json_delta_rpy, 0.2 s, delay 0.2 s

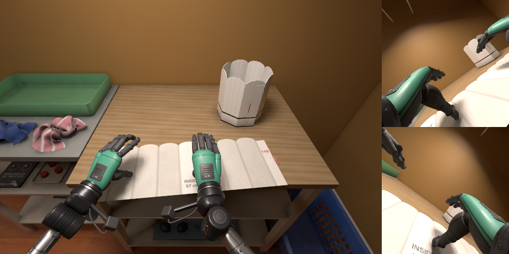R 509 -21 857, 79 5 -61, 61 6 79, 96, tips 15 -8 123, 21 106 124, 4 107 125, -13 107 122, -28 105 102. L 499 180 859, 75 -30 -59, -55 21 -81, 96, tips 16 8 124, 21 -106 124, 4 -106 125, -13 -107 122, -28 -104 102. Base. Head 0 36. Camera 134 0 1318, 74 0 -67, 0 -100 0

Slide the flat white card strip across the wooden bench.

{"right": {"thumb": {"thumb_x": 0.5, "thumb_y": 1.8, "thumb_z": 1.2}}, "left": {"thumb": {"thumb_x": -0.1, "thumb_y": 1.5, "thumb_z": -0.1}}}
